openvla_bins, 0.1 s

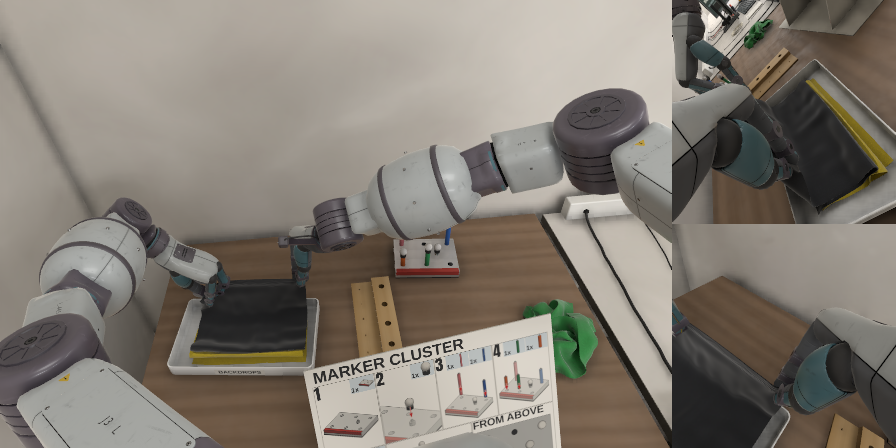R -84 117 1087, -17 82 55, -26 -57 78, 0, tips 19 47 154, 26 61 154, 6 59 154. L -287 161 1080, 6 64 76, -100 0 9, 0, tips 17 -51 153, 33 -61 155, 6 -66 157. Base. Camera 931, -6 -74 -66

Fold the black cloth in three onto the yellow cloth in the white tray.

127 133 127 127 128 128 0 128 128 128 128 128 128 128 128 128 128 132 128 130 128 127 0 128 128 128 128 128 128 128 128 128 128 128 128
